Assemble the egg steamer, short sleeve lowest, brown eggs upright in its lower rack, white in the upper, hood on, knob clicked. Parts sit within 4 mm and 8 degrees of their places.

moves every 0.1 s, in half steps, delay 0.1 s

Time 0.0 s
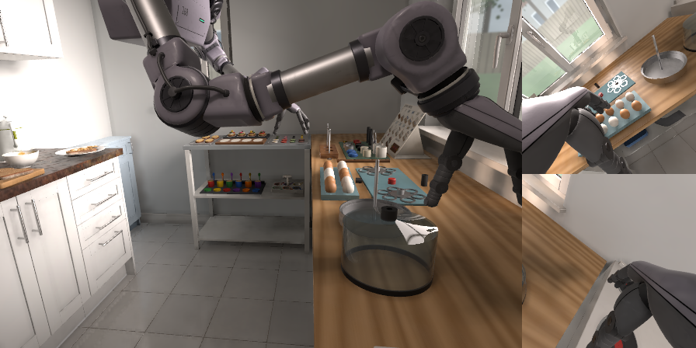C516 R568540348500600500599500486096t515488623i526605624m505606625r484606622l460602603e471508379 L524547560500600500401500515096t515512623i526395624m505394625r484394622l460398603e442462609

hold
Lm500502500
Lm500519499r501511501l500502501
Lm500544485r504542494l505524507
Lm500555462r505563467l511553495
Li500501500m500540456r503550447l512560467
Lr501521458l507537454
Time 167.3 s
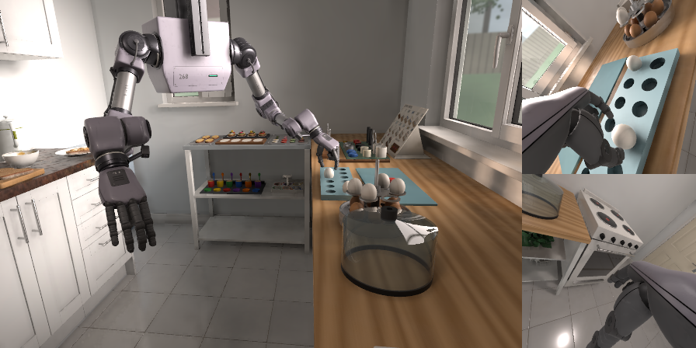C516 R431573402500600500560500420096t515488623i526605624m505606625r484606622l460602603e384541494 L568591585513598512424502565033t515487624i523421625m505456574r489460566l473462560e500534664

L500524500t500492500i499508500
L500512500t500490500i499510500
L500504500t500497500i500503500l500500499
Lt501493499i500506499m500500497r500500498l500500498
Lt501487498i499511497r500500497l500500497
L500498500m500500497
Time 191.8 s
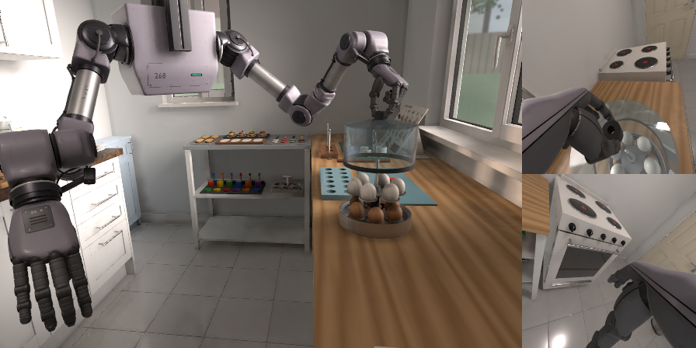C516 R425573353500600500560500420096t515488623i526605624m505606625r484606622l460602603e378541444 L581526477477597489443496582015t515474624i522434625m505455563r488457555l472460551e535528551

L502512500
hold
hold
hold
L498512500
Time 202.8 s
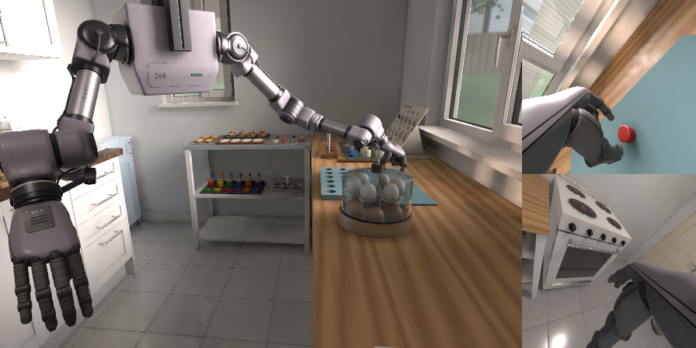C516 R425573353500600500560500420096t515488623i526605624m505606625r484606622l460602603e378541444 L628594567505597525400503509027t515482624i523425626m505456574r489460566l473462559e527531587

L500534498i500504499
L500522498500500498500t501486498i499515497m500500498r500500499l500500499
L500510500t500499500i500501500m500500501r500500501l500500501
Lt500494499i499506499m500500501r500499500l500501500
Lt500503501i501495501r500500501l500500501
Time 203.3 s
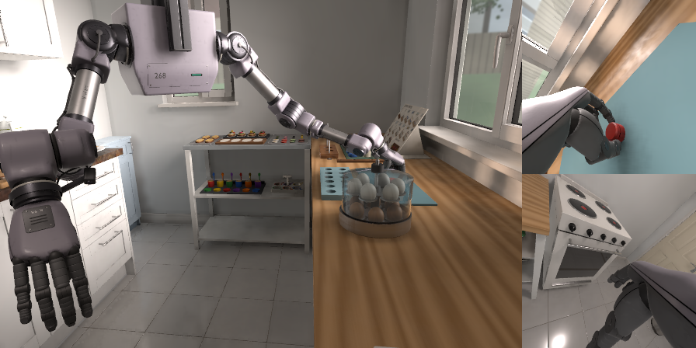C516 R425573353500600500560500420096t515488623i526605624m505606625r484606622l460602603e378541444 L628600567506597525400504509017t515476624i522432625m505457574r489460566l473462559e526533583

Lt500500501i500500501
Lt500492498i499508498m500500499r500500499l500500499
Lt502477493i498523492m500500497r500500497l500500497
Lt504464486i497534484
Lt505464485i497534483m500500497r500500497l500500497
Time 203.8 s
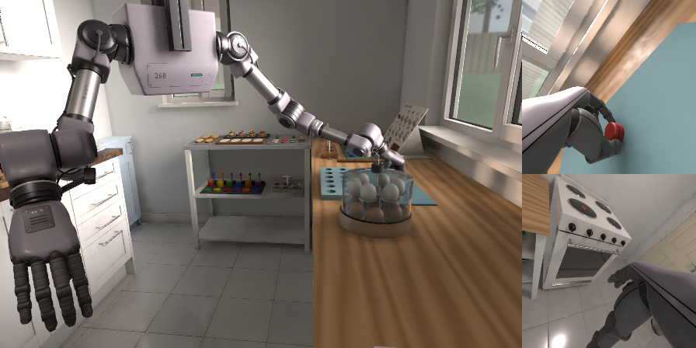C516 R425573353500600500560500420096t515488623i526605624m505606625r484606622l460602603e378541444 L628600567506597525400504509012t514473623i522435624m505456572r489460564l473462558e526533583

Lm500500497r500500497
Lt509465485m500500497r500500497l500500498
Lt511465485m500500497r500500497l500500498
Lm500500497r500499497l500499498
L500494500
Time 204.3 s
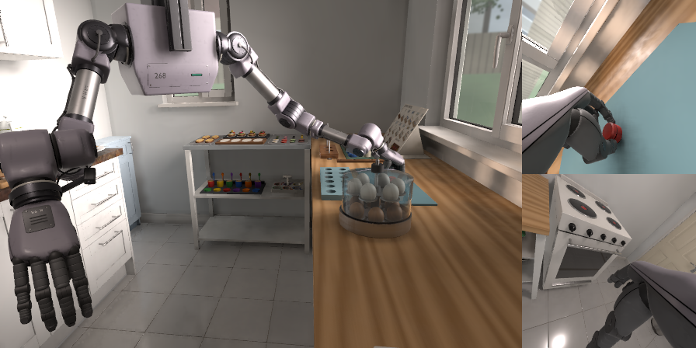C516 R425573353500600500560500420096t515488623i526605624m505606625r484606622l460602603e378541444 L628600567506597525400504509009t510471623i522437624m505456568r489460560l473462554e526533583

L500482500t511465485i497533483m500500497r500499498l500499498
L497466494
L488454477500502500500t511465485m500500497r500499498l500499498
L476448454500504500500
L465444435500506500500
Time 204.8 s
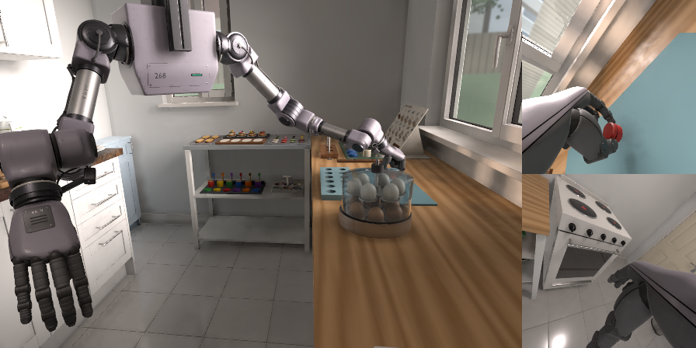C516 R425573353500600500560500420096t515488623i526605624m505606625r484606622l460602603e378541444 L627592563506597525401504510010t512471623i522437624m505456564r488458557l472461551e526531589

L458444422m500499499r500499499l500499500
L455444416500504500500
L453448414500506500500t511465484
L455450414500506500500
L455450412498504500500
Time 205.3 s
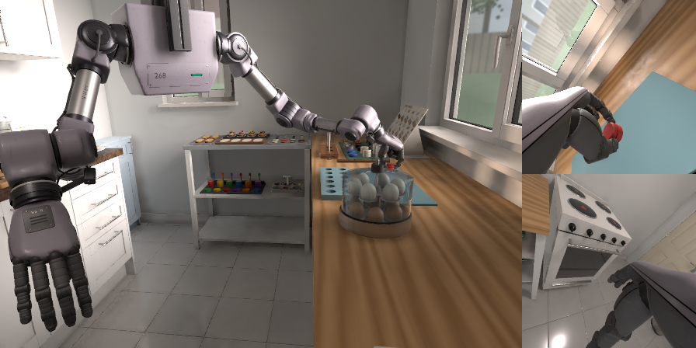C516 R425573353500600500560500420096t515488623i526605624m505606625r484606622l460602603e378541444 L615578543509596525401505515011t513472623i522436625m505455562r488457555l472460551e523535585

L455454412498504500500
L455454412500504500500
L453454414500504500500
L453454412500506500500
L453454412
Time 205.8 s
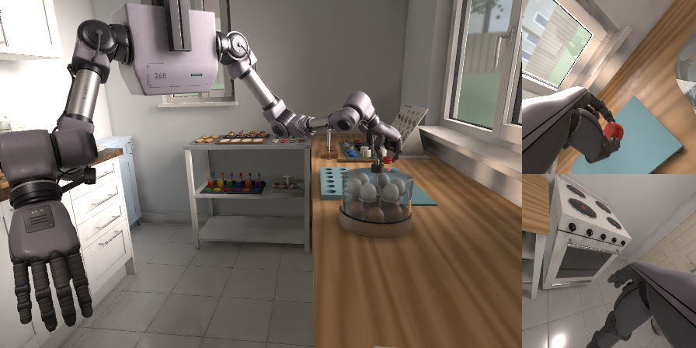C516 R425573353500600500560500420096t515488623i526605624m505606625r484606622l460602603e378541444 L603566520510597524402506518011t515471623i522436625m505455562r488457555l472460551e517543566

L455454412500504500500
L455456412500504500500
L453456414500504500500
L453458414500504498500
L453458412498504498500
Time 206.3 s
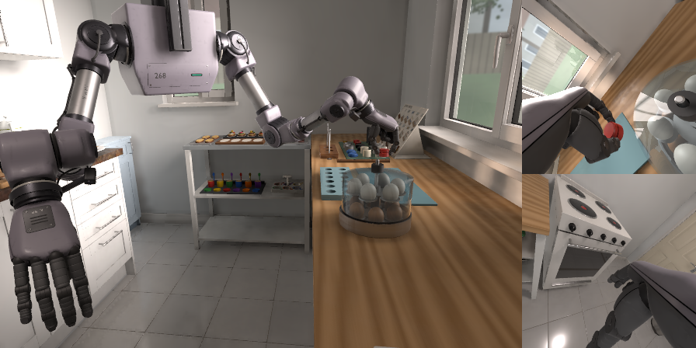C516 R425573353500600500560500420096t515488623i526605624m505606625r484606622l460602603e378541444 L590553495512596523403507523011t515471623i522436625m505455562r488457555l472460551e509545539

L455462414498504500500
L460468424500504500500
L469482441500504500500
L479498462
L489514483500502500500
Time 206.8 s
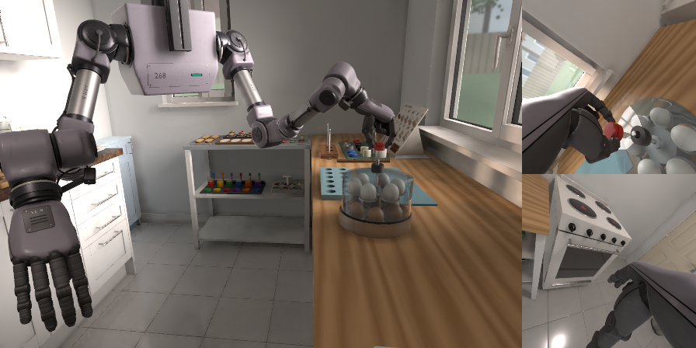C516 R425573353500600500560500420096t515488623i526605624m505606625r484606622l460602603e378541444 L581546478514597522404508526011t515471623i522436625m505455562r488457555l472460551e500542521

L496522496
hold
hold
L502500500
hold
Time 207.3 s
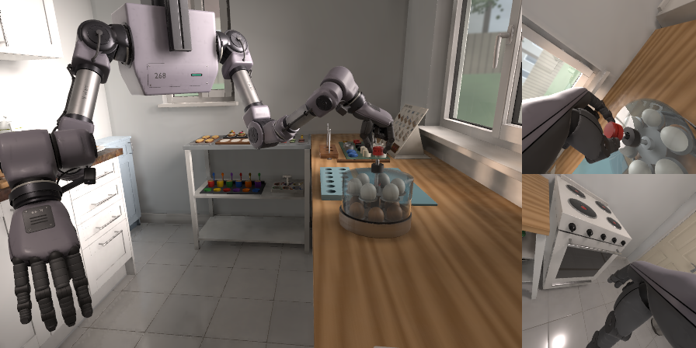C516 R425573353500600500560500420096t515488623i526605624m505606625r484606622l460602603e378541444 L580549477514596522404508526011t515471623i522436625m505455562r488457555l472460551e499542522

L500502500
L500506500
L500510500
L498512500
L498512500
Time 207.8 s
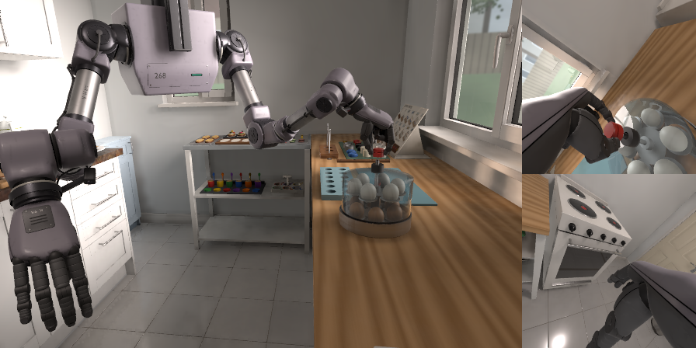C516 R425573353500600500560500420096t515488623i526605624m505606625r484606622l460602603e378541444 L580551477514596522404508526011t515471623i522436625m505455562r488457555l472460551e499543522

L500512500
L500512500
L500512500
L500512500
L500510500t507465485
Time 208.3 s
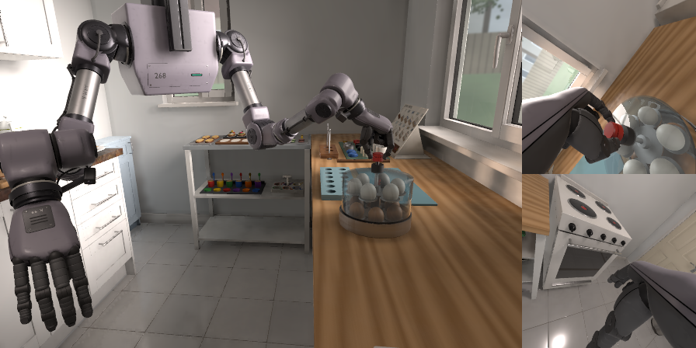C516 R425573353500600500560500420096t515488623i526605624m505606625r484606622l460602603e378541444 L580554477514596522404508526011t515471623i522436625m505455562r488457555l472460551e498544523

L500510500
L500512500
hold
L500500500
hold
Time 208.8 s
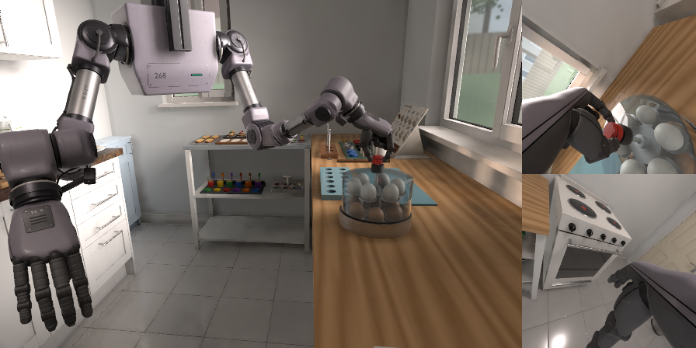C516 R425573353500600500560500420096t515488623i526605624m505606625r484606622l460602603e378541444 L580556477514596522404508526011t514471623i522436625m505455562r488457555l472460551e497544524

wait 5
L500504500
L500508500
L500512500
L500518502
L498522502
L498526502
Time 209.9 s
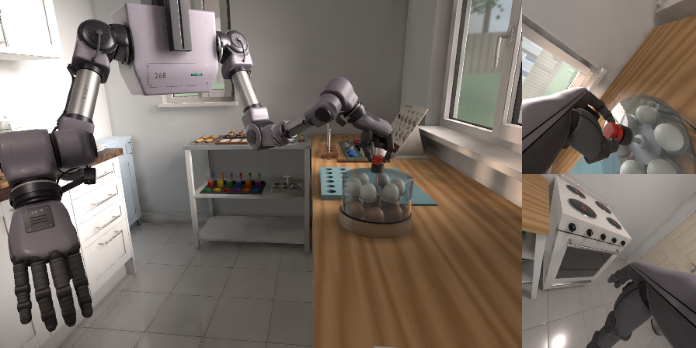C516 R425573353500600500560500420096t515488623i526605624m505606625r484606622l460602603e378541444 L580556476514596522404509526010t513472623i522437624m505455562r488457555l472460551e497544524

L498500502500500500500t506465485
hold
hold
hold
hold
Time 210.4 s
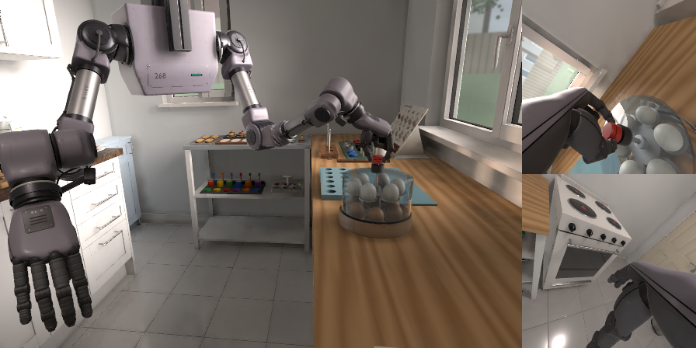C516 R425573353500600500560500420096t515488623i526605624m505606625r484606622l460602603e378541444 L580556476515597522404509526010t510471623i522437624m505455562r488457555l472460551e497544524

hold
L500502502502500502500
Lt508474490i498526488
Lt503491498i499509497
Lt500501500i500499500
hold
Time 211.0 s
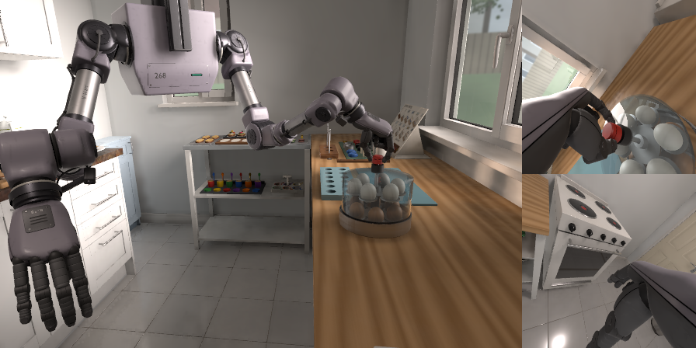C516 R425573353500600500560500420096t515488623i526605624m505606625r484606622l460602603e378541444 L580556476514596522404508526011t510472623i522436625m505455562r488457555l472460551e497544524

hold
Lt500501500i500500499
Lt500503500i500498500
Lt501508500i500493500m500501503r500501503l500501502
Lt503507501i501491501m500501506r500503506l500501504
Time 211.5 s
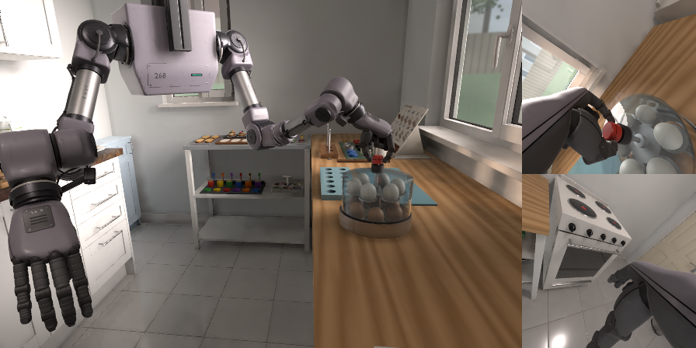C516 R425573353500600500560500420096t515488623i526605624m505606625r484606622l460602603e378541444 L580556477514596523404508526016t510475623i522433624m505455562r488457555l472460551e497544524

Lt504504501i501495501m500500507r500502507l500501504
L500496500i500499501m500500506r500501506l500501505
L500486500498500500500t502499500m500500506r500500505
L500476500496500498500i500501500l500501503
L500474502487502493500l500501502
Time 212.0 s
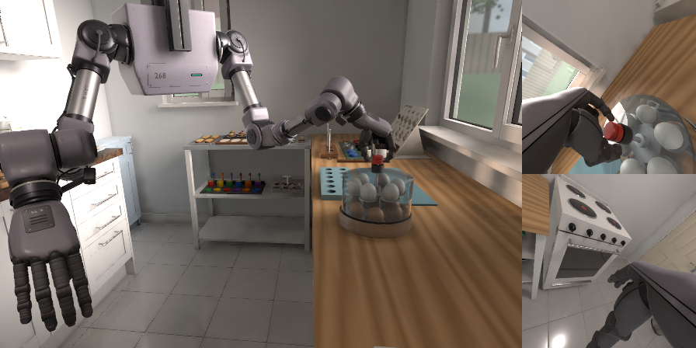C516 R425573353500600500560500420096t515488623i526605624m505606625r484606622l460602603e378541444 L580554477514597522404508526023t514480624i523427626m505456573r489460565l473462558e498544524

L499476506477502488500m500500501
L499482510471502487500
L499486510471504487500
L499488508471506486500
L497492508473506486500
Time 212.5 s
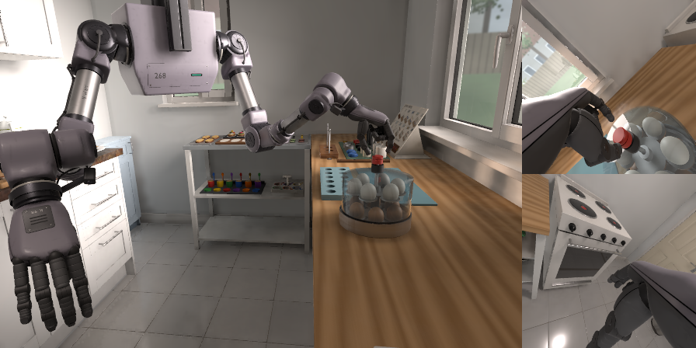C516 R425573353500600500560500420096t515488623i526605624m505606625r484606622l460602603e378541444 L580549478525597498407525525023t514480624i523427626m505456574r489460566l473462559e495549533

L497494506479504490500
L500496504486502495500
L502496500492502497500
L500498500
hold
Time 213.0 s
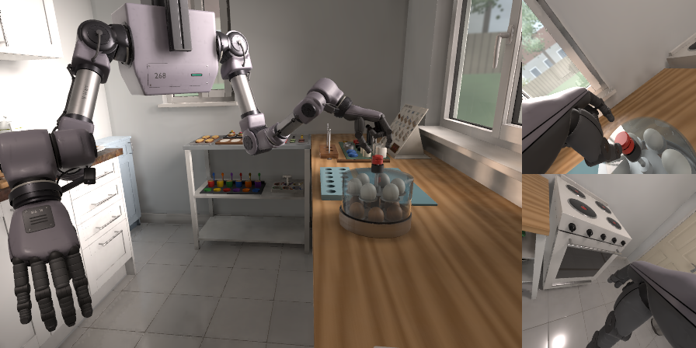C516 R425573353500600500560500420096t515488623i526605624m505606625r484606622l460602603e378541444 L580547478530594486409533524023t514480624i523427626m505456574r489460566l473462559e493551540

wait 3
Lt505498501i500496500m500500501
Lt528485499i502478499m500501515r500501507l500500501
Lt548464486i505455491m500471545r500492534l501501513
Lt547446469i506446481m500419544r497450553l496478540
Lt520438457i505455475m500399513r492406530l487435537
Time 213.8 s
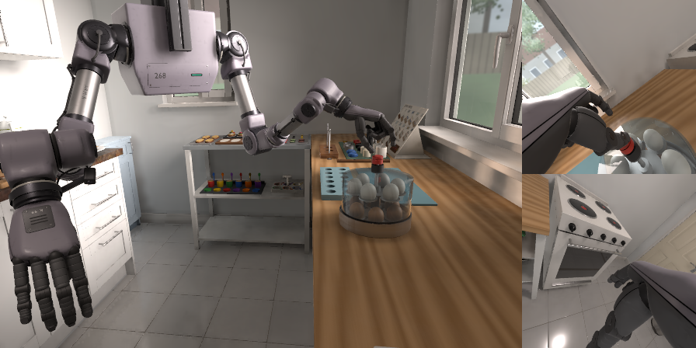C516 R425573353500600500560500420096t515488623i526605624m505606625r484606622l460602603e378541444 L580548478530594486409533524023t555457618i526393622m505445609r489458590l473464568e493551540

Lt494451464i503477482m500425485r491407495l483419511
Lt485472480i501490490m500468482l488442488
Lt493493496i500500501m500493495r498485489
Lt497506506i497522518m500520513r501505504l499497497
Lt493520511i494556529m500568515r504543520l504516510
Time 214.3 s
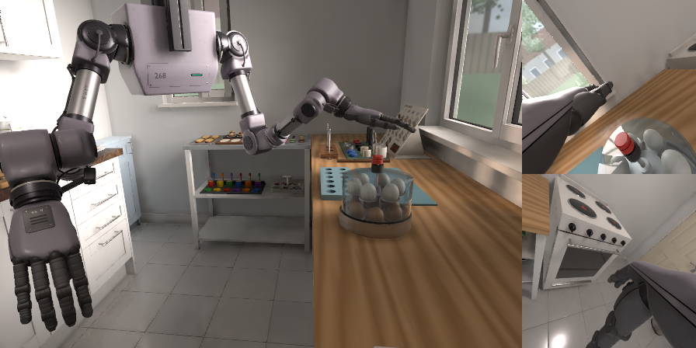C516 R425573353500600500560500420096t515488623i526605624m505606625r484606622l460602603e378541444 L580547478530594486409533524028t560400577i530361602m505353608r480359601l457383590e493551540

Lt482533510i492576522m500596482r508586503l513559509
Lt470543501i494564507m500576454r507587465l515574482
Lt471536495m500534455r504554447l511556461
Lt480523496l504522466
Lt491509496i500503499m500501493
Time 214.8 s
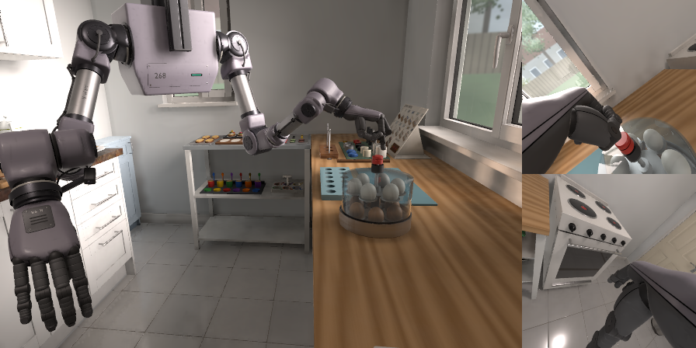C516 R425573353500600500560500420096t515488623i526605624m505606625r484606622l460602603e378541444 L580548478530594486409533524000t529450586i521446627m505456578r489460573l473461571e493551540

Li500503499r500500496l500501494
L500504500t498502497i500505498l500500495
L500510500
L500514500i500504499
L500514500i500503499
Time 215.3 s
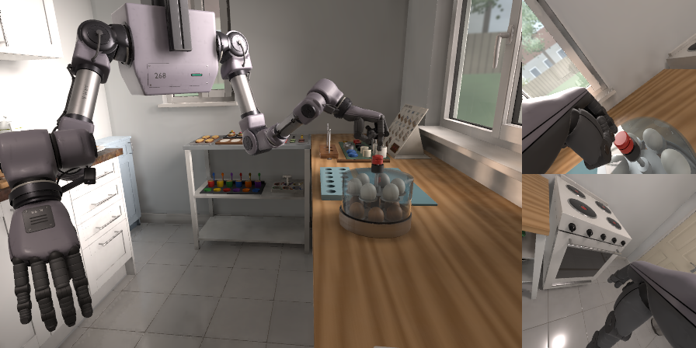C516 R425573353500600500560500420096t515488623i526605624m505606625r484606622l460602603e378541444 L580549478530594486409533524000t521456581i520452625m505457574r489460566l473463559e493552540

L500514500i500501500
L500514500
L500514500
L500514500
L500518500i500499500
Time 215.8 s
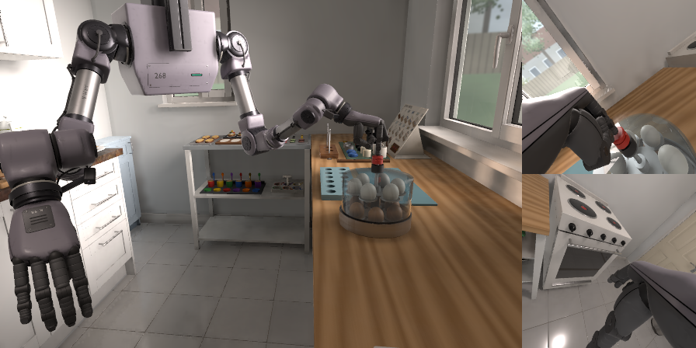C516 R425573353500600500560500420096t515488623i526605624m505606625r484606622l460602603e378541444 L580552478530594485409533524000t521456581i520454624m505457574r489460566l473463559e492552541

L498524502
L498528502
L496532502i500499500
L496538502
L494542503i500499500
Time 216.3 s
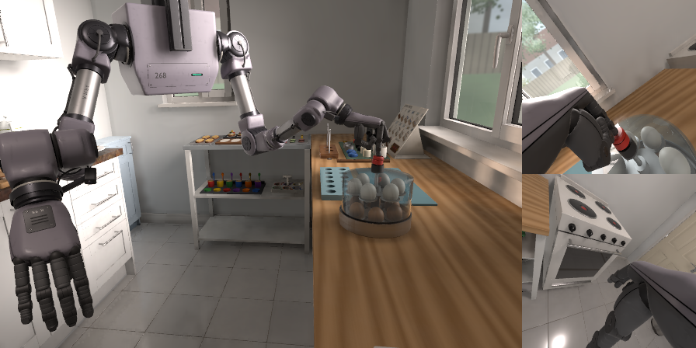C516 R425573353500600500560500420096t515488623i526605624m505606625r484606622l460602603e378541444 L581552478532593484409535523000t521457580i520456623m505457574r489460566l473463559e491552542

L494544503
hold
L492544503
hold
Li500497501
L492546503
L492550503i500496501
Li500496502
L492552503i500495502
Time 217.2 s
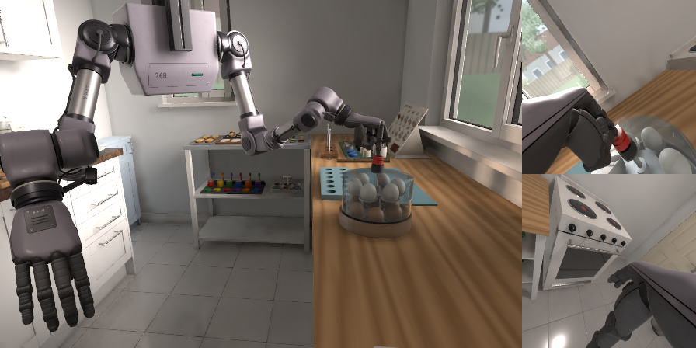C516 R426573352500600500560500420096t515488623i526605624m505606625r484606622l460602603e378541444 L581552478533593483410536523000t521457581i520456623m505457574r489460566l473463559e491553543

L492554503i501494502
Li501492503
hold
hold
L494558503i501492502
L494562503i501491502
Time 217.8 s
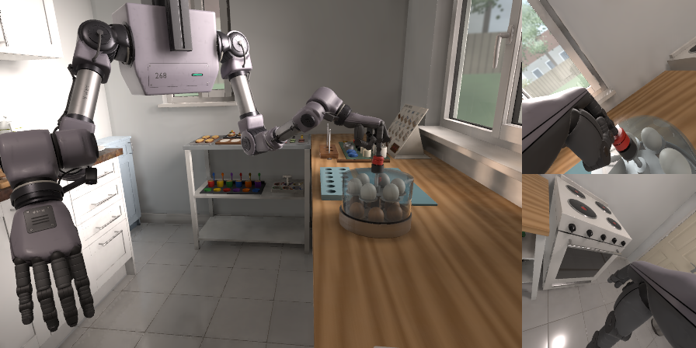C516 R426573352500600500560500420096t515488623i526605624m505606625r484606622l460602603e378541444 L581552478533593483410536523000t521456581i520455624m505457574r489460566l473463559e491553543

hold
L492562503
hold
Li501490503
hold
Li501489503
hold
L492564503i501488503
L490566505i501487503
hold
Li501486504
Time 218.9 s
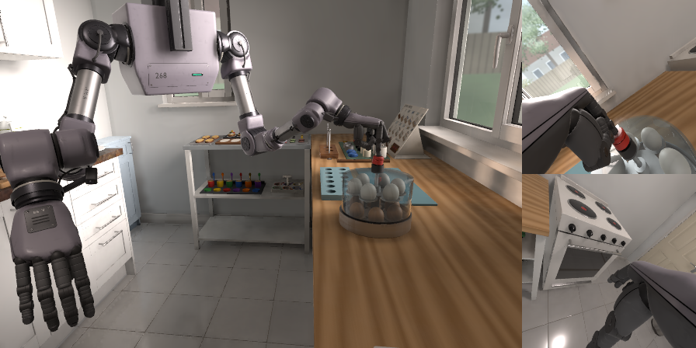C516 R426573352500600500560500420096t515488623i526605624m505606625r484606622l460602603e378541444 L581552478533593483410537523000t521456581i520454624m505457574r489460566l473463559e490553544

Li501486504
Li501485504
Li501487503
hold
L492556503
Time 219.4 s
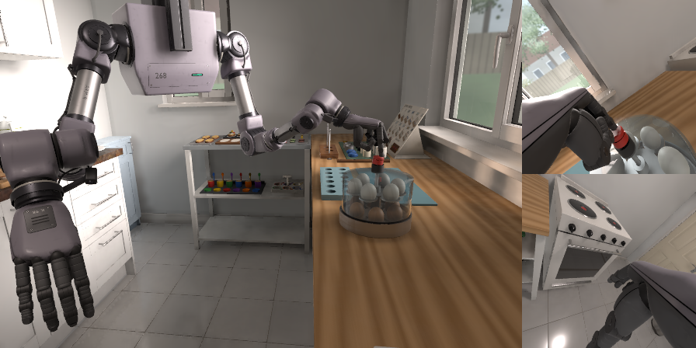C516 R426573352500600500560500420096t515488623i526605624m505606625r484606622l460602603e378541444 L581553478534593483410537523000t521456581i521446627m505457574r489460566l473463559e490553544

L494534503
L496508502
L498494500509498509500
L502484498509498507500i500496500
L504480494517496509500i500497500
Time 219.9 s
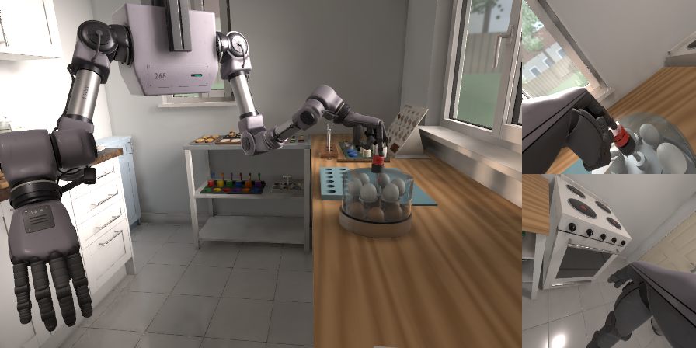C516 R425573353500600500560500420096t515488623i526605624m505606625r484606622l460602603e378541444 L580551478529595487408531524000t521456581i521443627m505457574r489460566l473463559e492552540

L503480494527496516500i499507498
L501482490532496521500i499508498
L503486492532496521500i499507498
L503492492533496519500
L503494494533498517500
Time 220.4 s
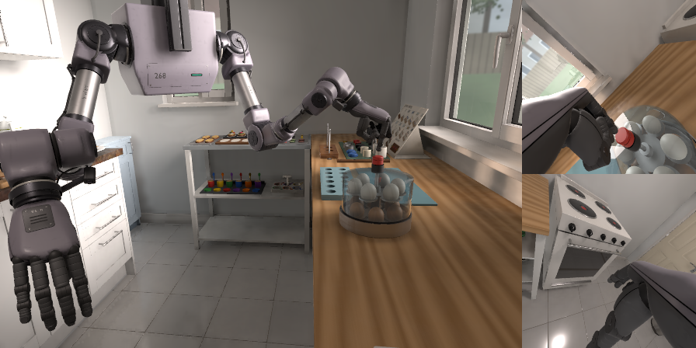C516 R425573353500600500560500420096t515488623i526605624m505606625r484606622l460602603e378541444 L580547477514598514404510526000t521456581i520453625m505457574r489460566l473463559e500544525

L501496494525500514500
L500496496515500509500
L500500498508500505500
hold
hold
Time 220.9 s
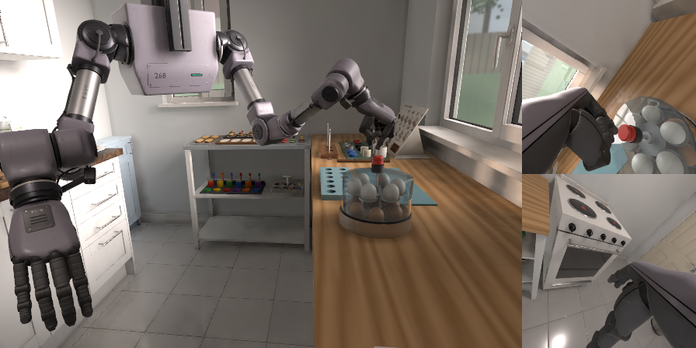C516 R425573353500600500560500420096t515488623i526605624m505606625r484606622l460602603e378541444 L580546477506596527404499526000t521456581i520453625m505457574r489460566l473463559e503539519

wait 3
L500502500
hold
L500502500
hold
L500502500
hold
Lt500500508i501491503
Lt498508529i503473505
Lt495532542i504455503
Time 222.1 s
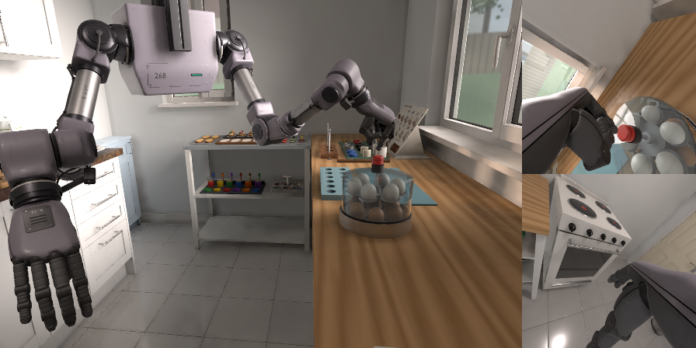C516 R425573353500600500560500420096t515488623i526605624m505606625r484606622l460602603e378541444 L580547477506596527404499526000t521456592i521443627m505457574r489460566l473463559e503539519

Lt495551533i505453498
Lt496546514i503468495
Lt499528499
hold
Lt500504499
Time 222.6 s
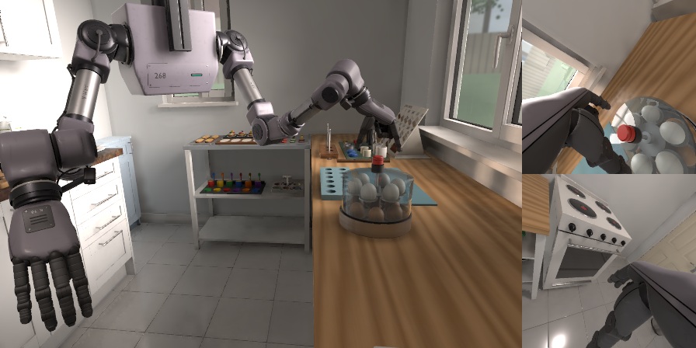C516 R425573353500600500560500420096t515488623i526605624m505606625r484606622l460602603e378541444 L580547477506596527404499526070t515511623i526395625m505457574r489460566l473463559e503539519

hold
hold
hold
L500510500498500498500t500498500i500505501
L502520500496500496500t500495501i499509501
L502528500496500496500t500492501i499511501
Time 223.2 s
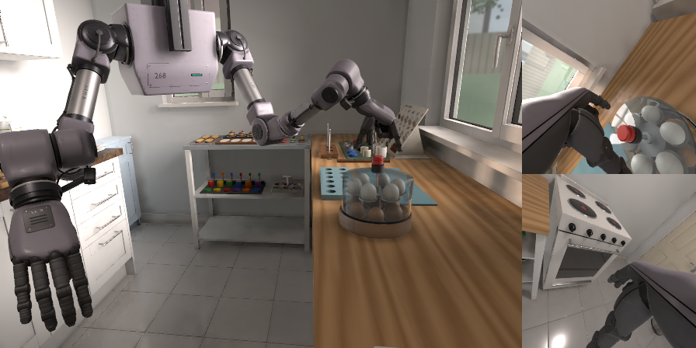C516 R425573353500600500560500420096t515488623i526605624m505606625r484606622l460602603e378541444 L580548477507596526404500526068t516511623i526399625m505457574r489460566l473463559e502540520

L502528500496500496500t499490501i499510500
L502526500t499490500i499510500
L500522500498500498500t500490500i499510500
L500514500t500489500i499511500
Lt500489500i499511500
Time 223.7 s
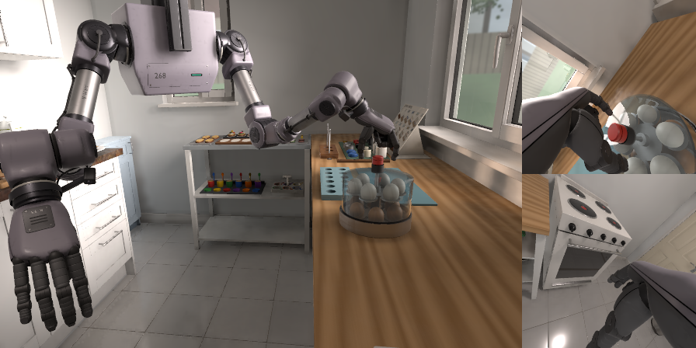C516 R425573353500600500560500420096t515488623i526605624m505606625r484606622l460602603e378541444 L581555477510597524404504526044t515496624i524416626m505457574r489460566l473463559e500543523

Lt500489500i499511500
Lt500497500i500505500
Lt500499500i500505500
Lt500498500i500506500
Lt500497500
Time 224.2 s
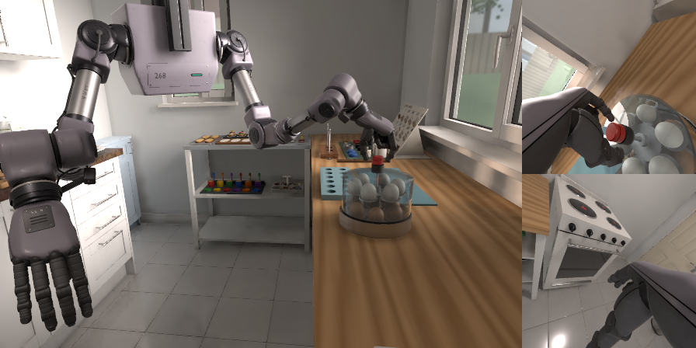C516 R425573353500600500560500420096t515488623i526605624m505606625r484606622l460602603e378541444 L581555477510597524404504526029t515486624i523428626m505457574r489460566l473463559e499543523

Lt500495500i499506500
Lt500495500i500506500
Lt500495500i499506500
Lt500495500i500501499
Lt500495500i500500499
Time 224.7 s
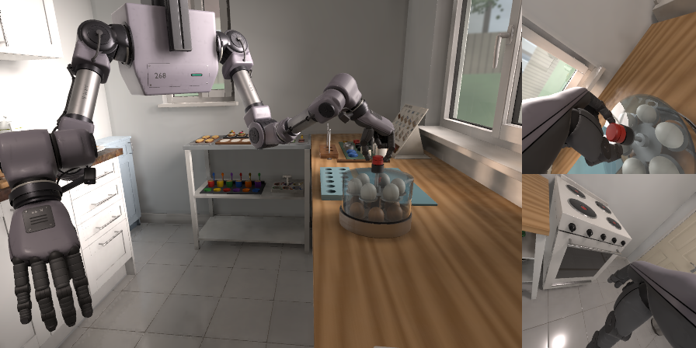C516 R425573353500600500560500420096t515488623i526605624m505606625r484606622l460602603e378541444 L581555477510597524404504526018t515479624i522435627m505457574r489460566l473463559e500543523

Lt500495500
Lt500495500
Lt500499500
Lt501491498i499510497m500500499r500500499l500500499
Lt501481494i498520493m500500497r500500497l500500498
Lt502475492i498525490l500500497
Lm500500497r500500497
